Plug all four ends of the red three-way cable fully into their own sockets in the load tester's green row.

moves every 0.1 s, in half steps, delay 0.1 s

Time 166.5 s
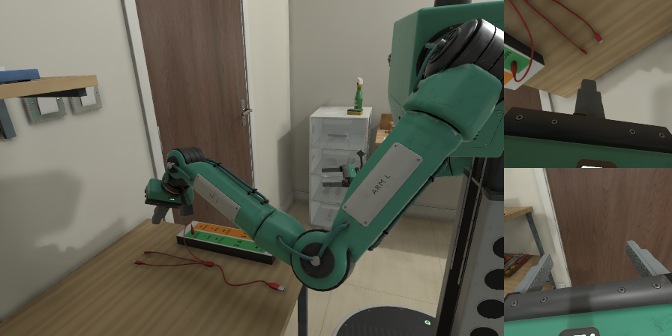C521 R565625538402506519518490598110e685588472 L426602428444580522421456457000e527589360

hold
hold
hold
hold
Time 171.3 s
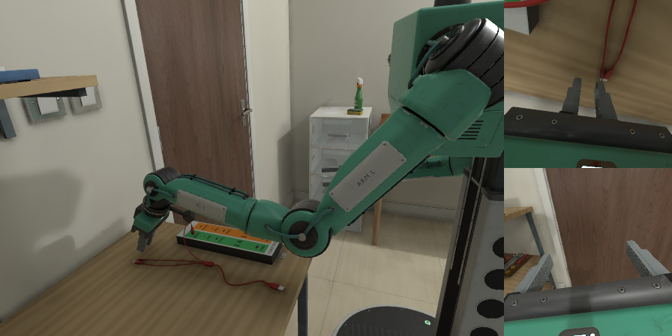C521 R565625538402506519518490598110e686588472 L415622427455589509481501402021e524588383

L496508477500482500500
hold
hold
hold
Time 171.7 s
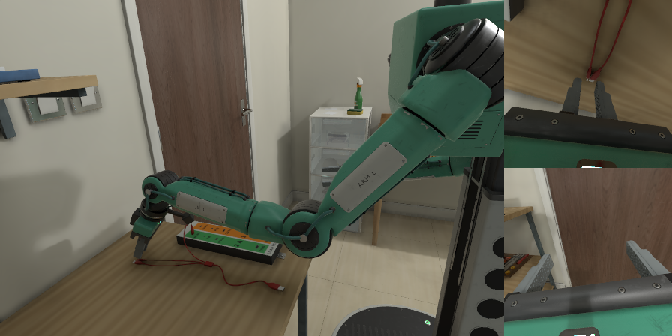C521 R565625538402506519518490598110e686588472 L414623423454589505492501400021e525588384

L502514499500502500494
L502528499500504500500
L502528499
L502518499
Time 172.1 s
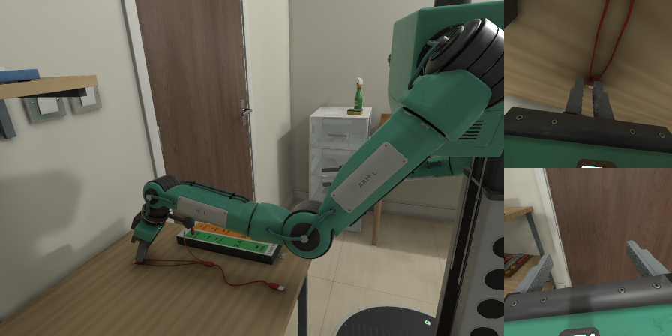C521 R565625538402506519518490598110e686588472 L414628423455589505490501400015e525589383

hold
L502510499
L502510499500500500485
hold
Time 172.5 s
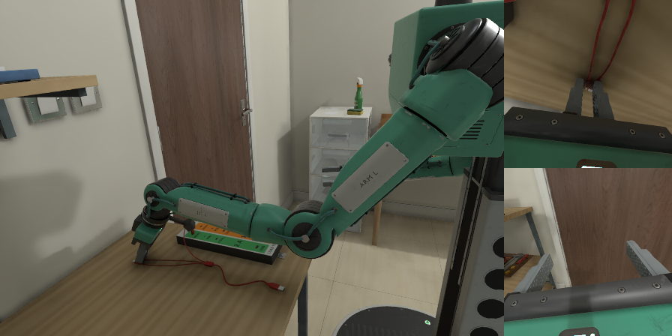C521 R565625538402506519518490598110e685588472 L414628423454589505490501400015e525589383

hold
hold
hold
hold
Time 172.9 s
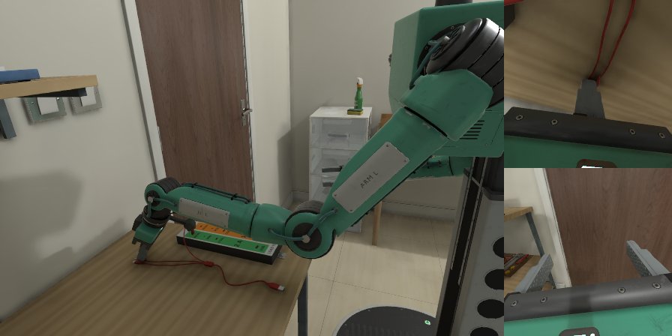C521 R565626538402506519518490598110e685588472 L414628424453588505490501400000e525589383

hold
L502508499501500497522
L502506499
L501496497
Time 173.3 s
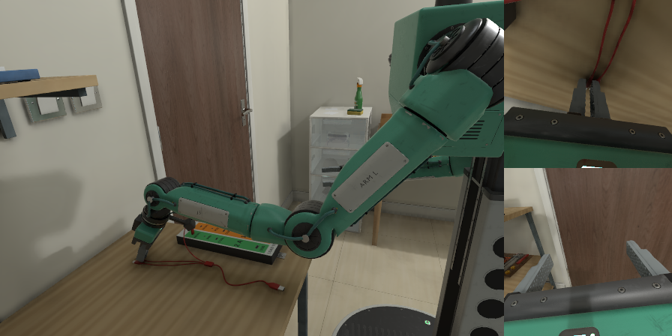C521 R565626538402506519518490598110e685588472 L414628424454589506490502401018e525589384

L502482495
L503474496
L502474499
L503484501
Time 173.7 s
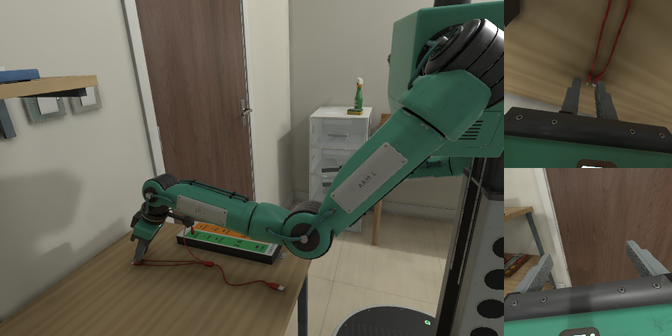C521 R565625538402506519518490598110e686588472 L414625423455589506490501400022e525589383

hold
hold
hold
L504512498498504501493
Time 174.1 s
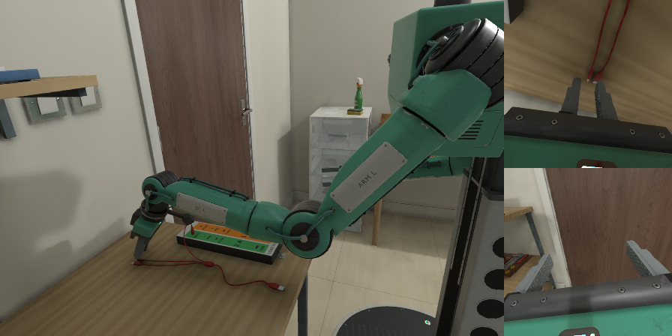C521 R565625538402506519518490598110e686588472 L414624423455589506490501400022e525588383

L503524496498508501500
L503526496
L504518498501502502500
L503508501
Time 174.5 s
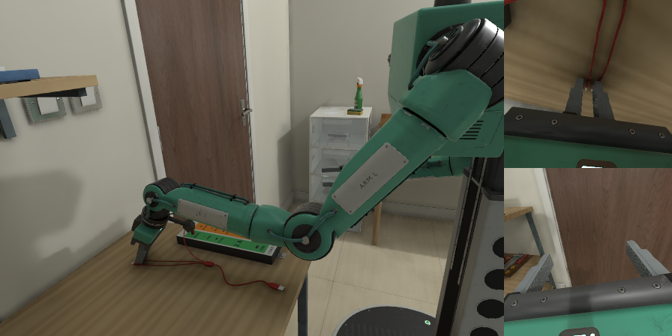C521 R565625538402506519518490598110e686588472 L414628423454589506487500401015e525589383

hold
hold
L503506501501500497485
hold
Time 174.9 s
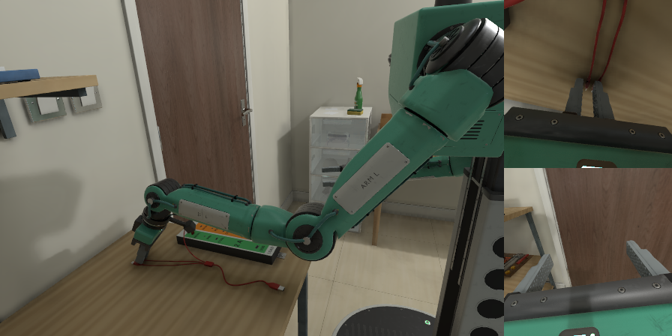C521 R565625538402506519518490598110e685588472 L414628423453588507486500401015e526589382

hold
hold
hold
L502508499500500500500
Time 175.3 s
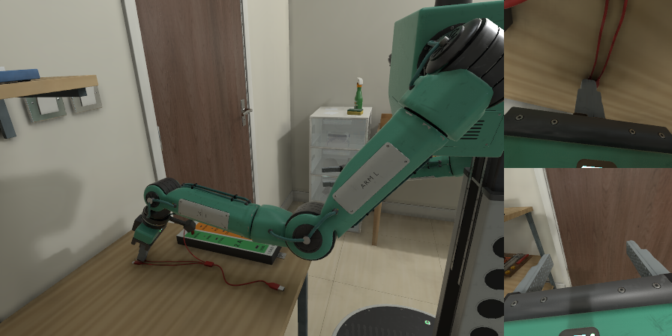C521 R565625538402506519518490598110e685588472 L414628423454588507486501401000e525589382

hold
hold
hold
L506496499
L512484500499502498518
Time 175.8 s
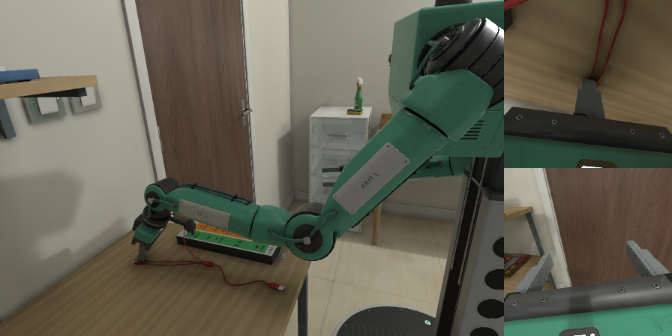C521 R565625538402506519518490598110e685588472 L414628423454588507486500401000e526589382

L523484504
L531490506500502500500
L523498504
L507498501
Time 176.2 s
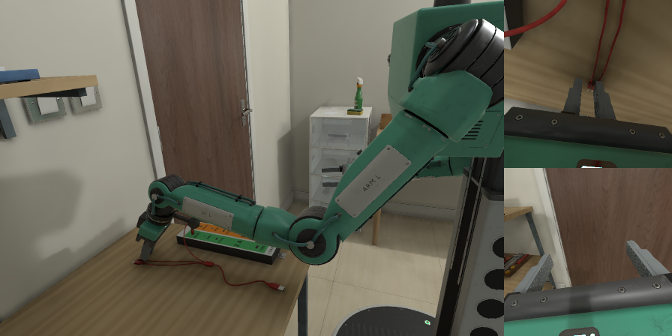C521 R565625538402506519518490598110e686588472 L418626424454589507485500401018e528592381

hold
hold
hold
hold
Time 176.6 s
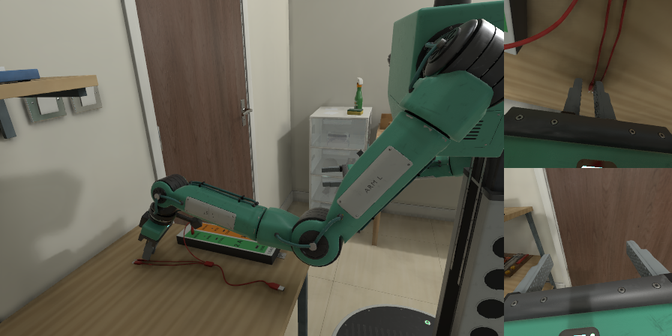C521 R565625538402506519518490598110e686588472 L419626424454589507485500401018e529592381

hold
hold
L502504499
L502510499
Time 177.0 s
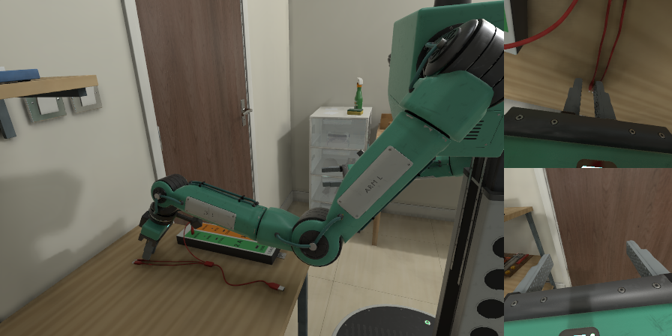C521 R565625538402506519518490598110e686588472 L419626424454589507485500401018e529592381

L502512499
L501508502
hold
L502500504
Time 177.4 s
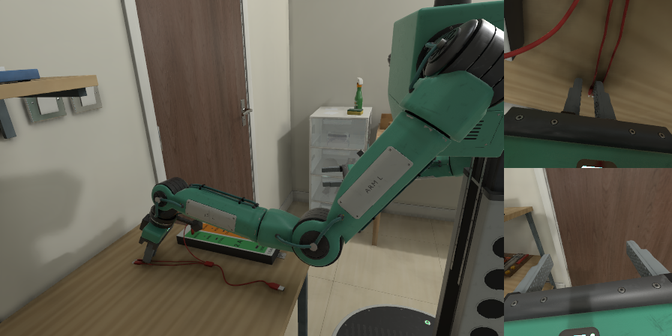C521 R565625538402506519518490598110e686588472 L419629424454589507485500401018e529592381

L502498508
L500498513
L495498516
L492498515
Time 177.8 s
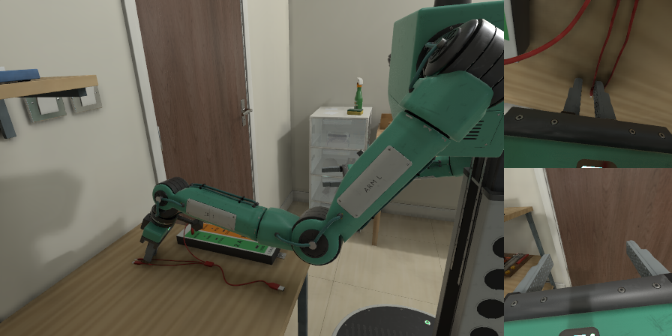C521 R565625538402506519518490598110e686588472 L419629426454589507485500401018e529592383

L492498514
L491498509
L492498502
L495500496
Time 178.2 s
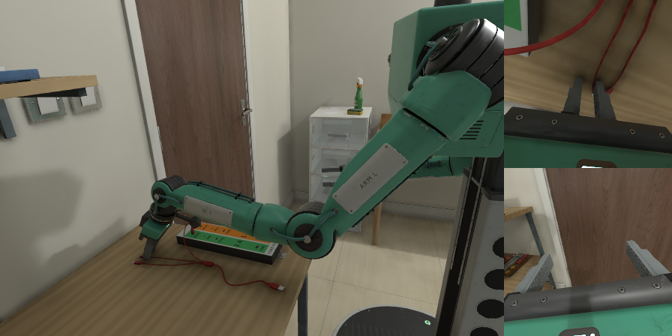C521 R565625538402506519518490598110e686588472 L417628429454589507485500401018e527590385

hold
hold
hold
hold
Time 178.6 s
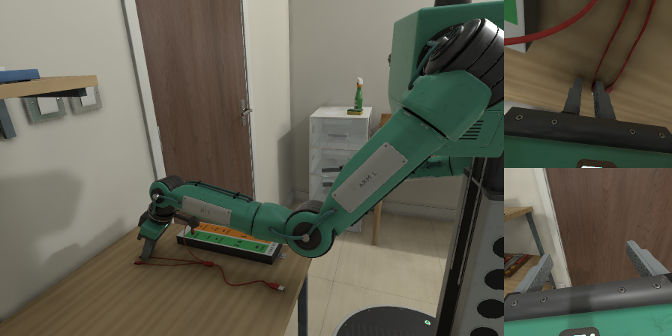C521 R565625538402506519518490598110e686588472 L416628429454589507485500401018e526590385

hold
L501498497501498502500
L501494497501492502500
L500496496500484500500
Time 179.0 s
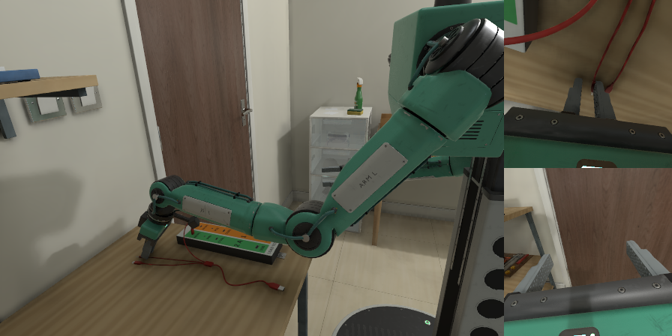C521 R565625538402506519518490598110e685588472 L416628428454589507486500401018e526590385

L497498495500480500500
L492498493500482500500
L490498494500486500500
L495498498500492500500
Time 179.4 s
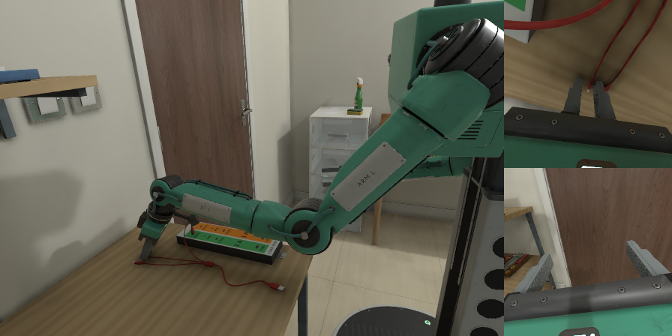C521 R565625538402506519518490598110e686588472 L415628427454589501498500400018e526589387

hold
hold
L502498499
hold
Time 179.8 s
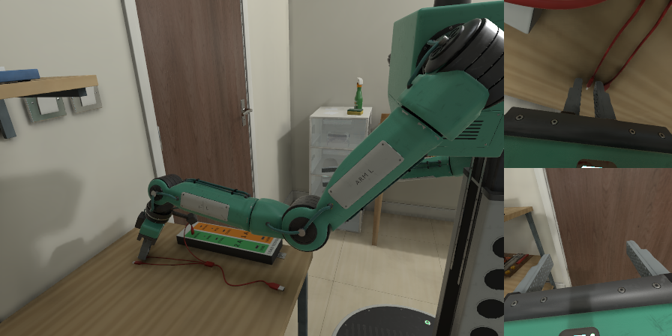C521 R565625538402506519518490598110e686588472 L414628427454589500502500400018e525588388

hold
L505498497501516502496
L511498496501530502500
L511502494500522500500
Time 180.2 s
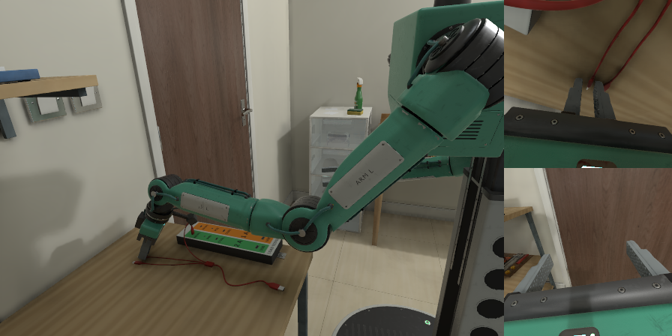C521 R565626538402506519518490598110e686588472 L414628427453588502497501400014e525589387

L504502498500508500486
hold
hold
hold
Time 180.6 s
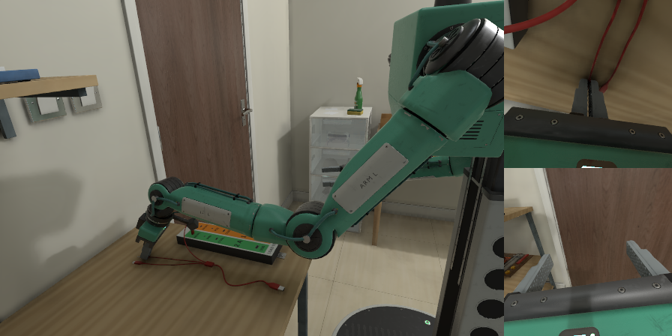C521 R565625538402506519518490598110e686588472 L415629427453588506487500401003e526590385

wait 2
L503496501
L503488501500502500500
L504468500496508502500
L511448499493516504500
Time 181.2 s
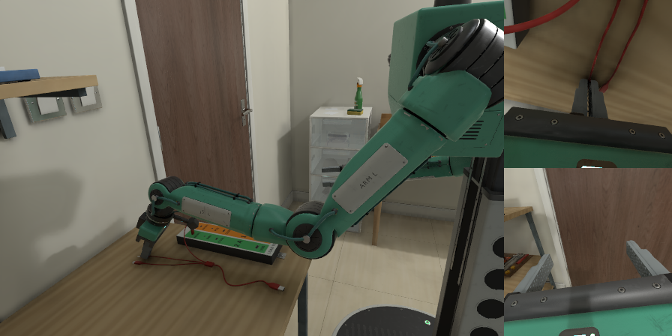C521 R565626538402506519518490598110e685588472 L415628427454588507486500401003e526590384

L520428498486534508500
L529414498478552514500
L534410500473564517500
L536420503469568519500
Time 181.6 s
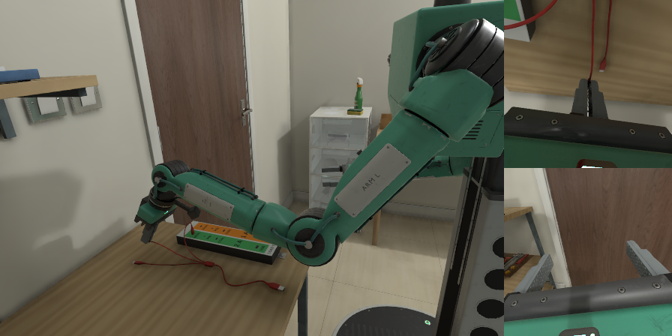C521 R565625538402506519518490598110e686588472 L419613426449586509463488408003e527591378

L539452508466572521500
L541482512463574525500
L541496512460572526500
L542498514458570527500
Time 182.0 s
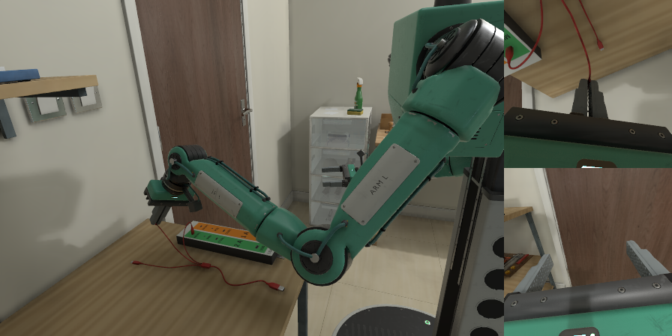C521 R565625538402506519518490598110e685588472 L427602428442580515428458444003e528590363

L540500515456568528500
L540500515455568531500
L541498512455566531500
L541498512454562532500
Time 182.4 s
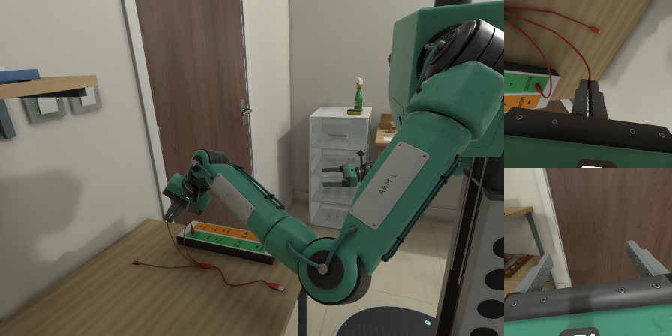C521 R565625538402506519518490598110e685588472 L435602431433571522427431503003e529587348

L539496513450560534500
L539496513448558535500
L539496513447558536500
L541498512448556538500
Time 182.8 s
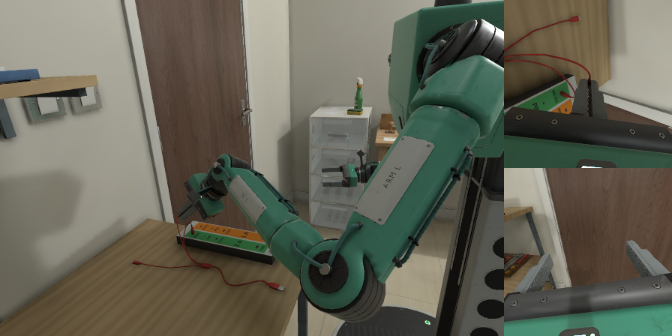C521 R565625538402506519518490598110e685588472 L444601434427562527461428557003e528581336

L541496512446552539500
L541498512444550540500
L534506513442546541500
L530518509446542539500
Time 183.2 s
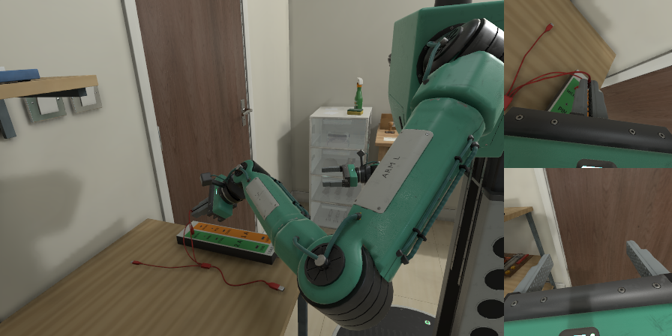C521 R565625538402506519518490598110e685588472 L452601437421552533508456589003e526574329

L517538507456534533500
L506552503466524525500
L503550501480514513500
L502536499491506505500
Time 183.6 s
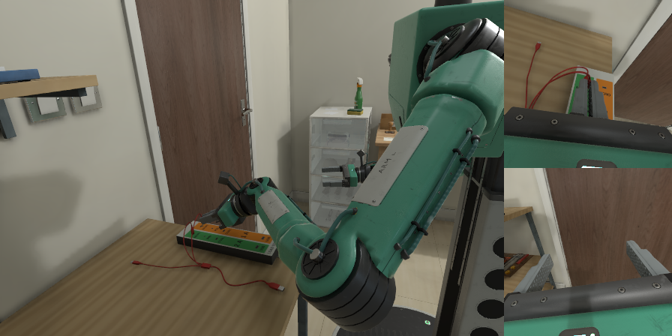C521 R565625538402506519518490598110e685588472 L456609438418543537538494592003e526573328

L502518499
hold
hold
L503502501
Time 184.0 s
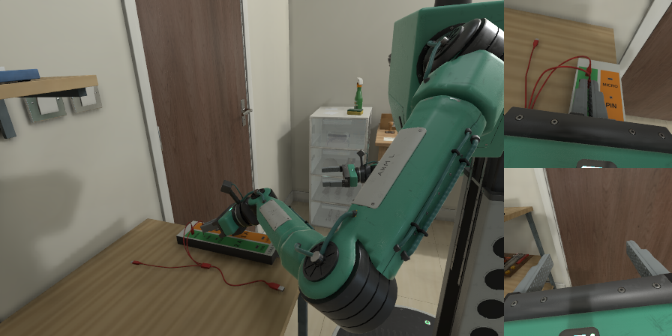C521 R565625538402506519518490598110e685588472 L456614438418543537541499591003e526574328

L503506501
L502508499
L502506499
L502506499
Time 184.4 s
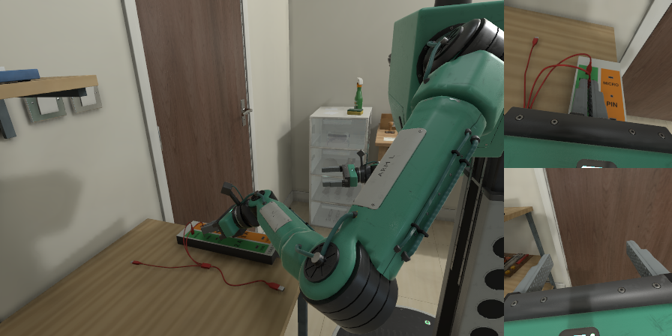C521 R565625538402506519518490598110e685588472 L456616438418542537541499591003e527575328

L502510499
L502514499
L501518497
L500520500
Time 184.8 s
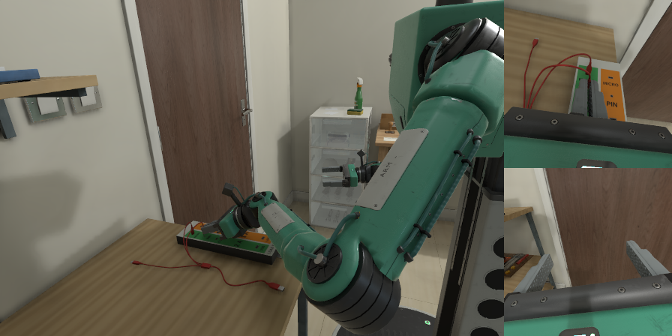C521 R565625538402506519518490598110e685588472 L457616438417541538541499591003e527575329

L501522502
hold
L502522499
hold
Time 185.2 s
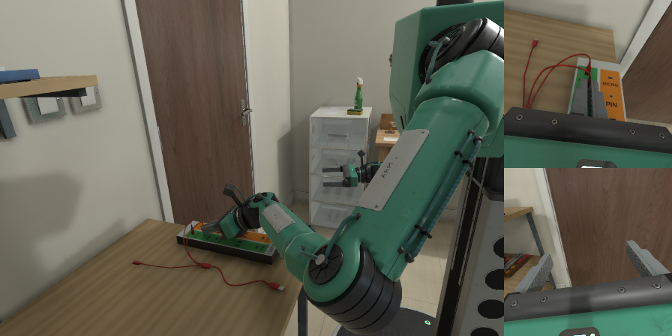C521 R565625538402506519518490598110e685588472 L457616439416540538541499591004e528576329

hold
L502514499
L502506499
L502498499
L502492499
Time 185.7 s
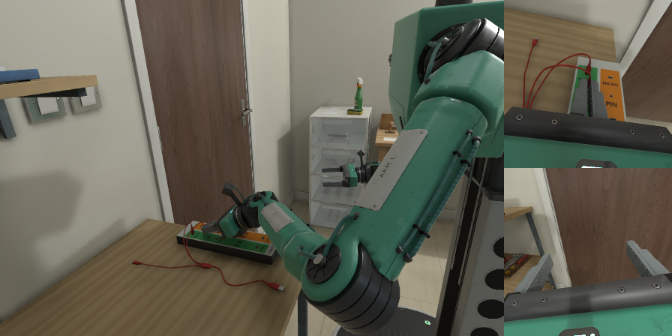C521 R565625538402506519518490598110e685588472 L457616439417542537541499591003e527575329

L502490499
hold
hold
hold
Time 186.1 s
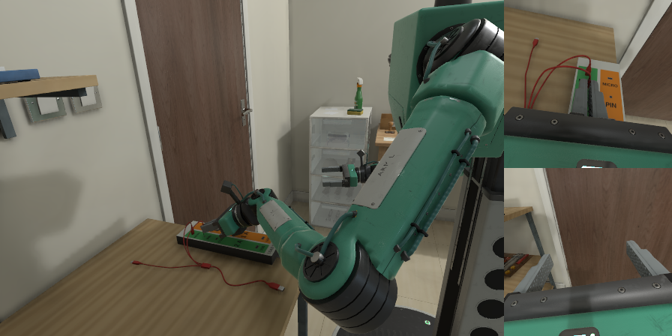C521 R565625538402506519518490598110e686588472 L457615438418543537541499591003e527574328

L500502500
L500504500
L502506499
L503506501
L503506501
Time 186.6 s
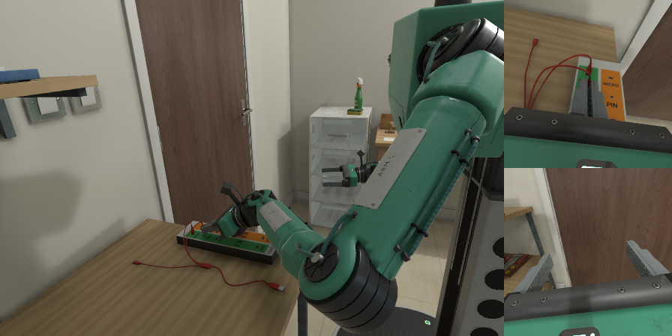C521 R565625538402506519518490598110e686588472 L456616438418543537541499591003e527575328

L503510501500500500500
L502514499
L501518497
L502520499
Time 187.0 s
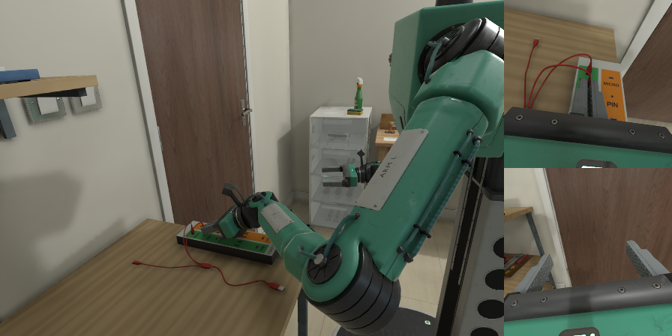C521 R565625538402506519518490598110e685588472 L456616438417541537541499591003e528575329

L502522504
hold
L502522499
hold
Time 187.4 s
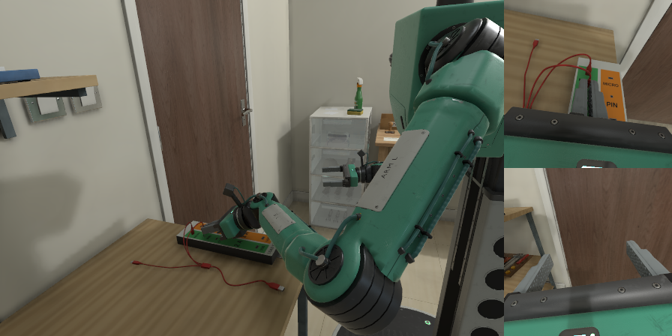C521 R565625538402506519518490598110e685588472 L456616438416540537540499591004e528576329

hold
L502514499
L502506499
L501498502
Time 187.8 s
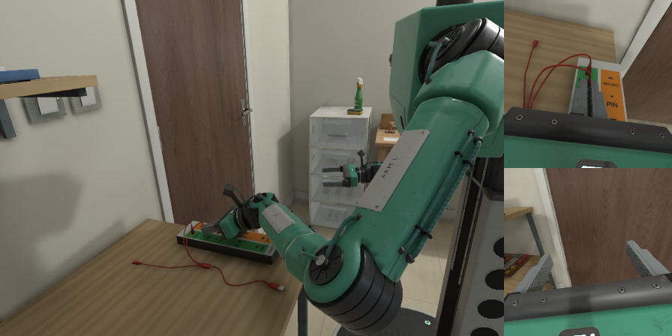C521 R565625538402506519518490598110e685588472 L456616438416540538541499591004e528576329

L501492502
L503490501
hold
hold
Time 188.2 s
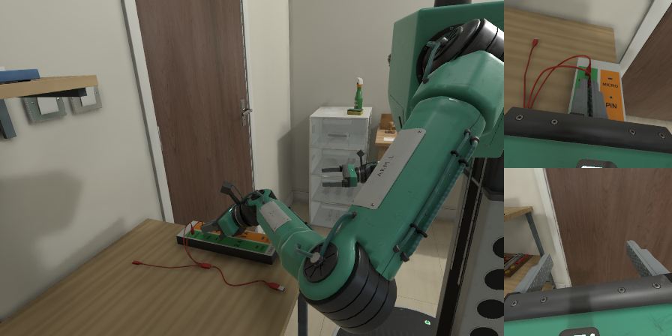C521 R565625538402506519518490598110e686588472 L456615439417543537541499591003e527575328

hold
L500500500
L500502500
L503504501
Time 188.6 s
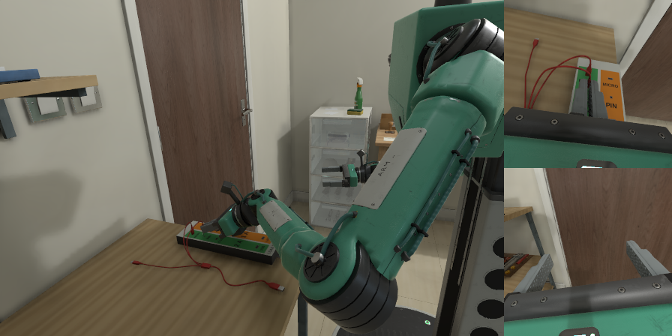C521 R565625538402506519518490598110e686588472 L456615438417542537541499591003e527575328

L503504501
L503504501
L502506499
L502510499
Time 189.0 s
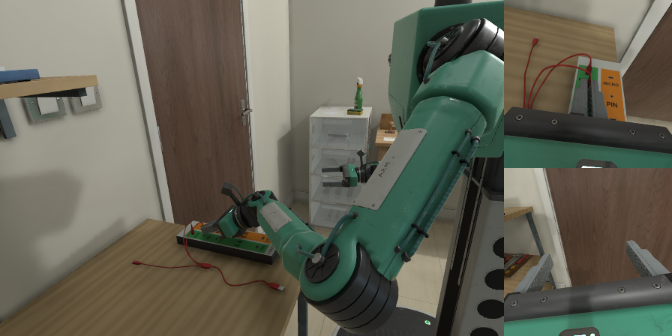C521 R565625538402506519518490598110e686588472 L456616438417542537541499591003e527575329

L502514499
hold
hold
L500506500
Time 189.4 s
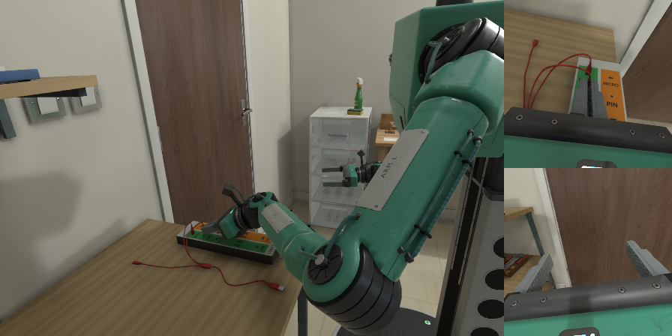C521 R565625538402506519518490598110e685588472 L456616438417540538541499591003e528576329

L500500500
L500496500
L498496501
hold
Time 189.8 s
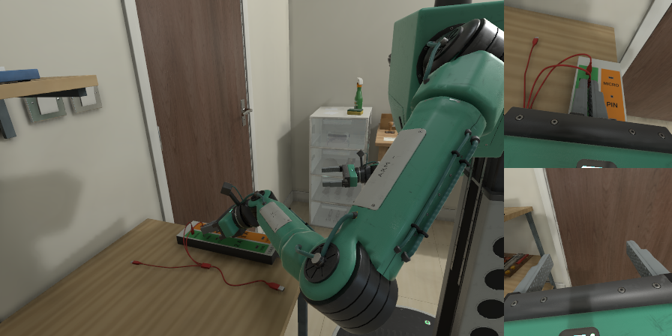C521 R565625538402506519518490598110e685588472 L456616438417543537541499591003e527575329

L503500501
L503504501
L503506501
L503510501
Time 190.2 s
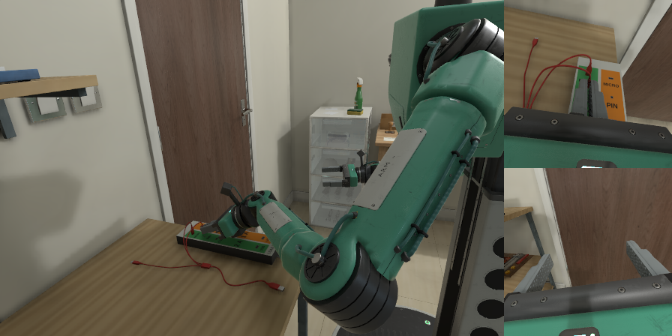C521 R565625538402506519518490598110e686588472 L456616439417542537541499591003e527575329

L503514501
hold
hold
L502506499
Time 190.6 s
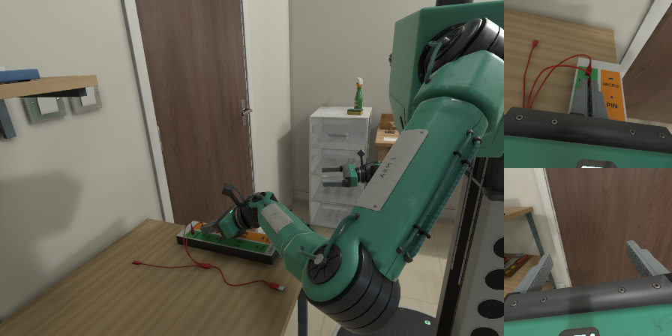C521 R565625538402506519518490598110e685588472 L456616439417540537540499591003e527576329

L502500499
L504496498
L506496499
L506496499
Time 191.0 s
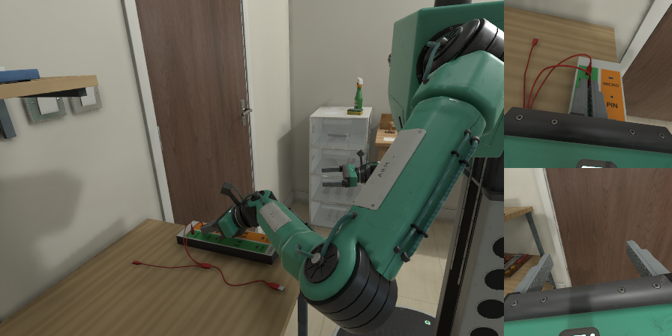C521 R565626538402506519518490598110e685588472 L456616438417542537541499591003e527575329

L504500500
L502504499
L502506499
L502510499
